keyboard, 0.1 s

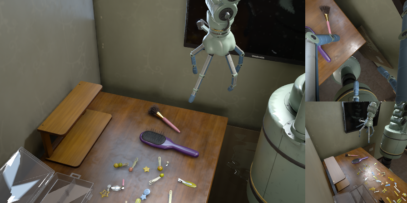R 219 620 979, 12 95 28, 92 0 -38, 123, tips 0 -73 192, 138 -45 166, 38 53 192, -38 53 192, -138 -45 166. Camera 1644, 1 60 80, 100 -1 0

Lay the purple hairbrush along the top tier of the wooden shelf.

> a4 f7 s2 k1 e3 j1 x18 thumb 0 3 0 middle -2 -3 0 ring 2 -3 0
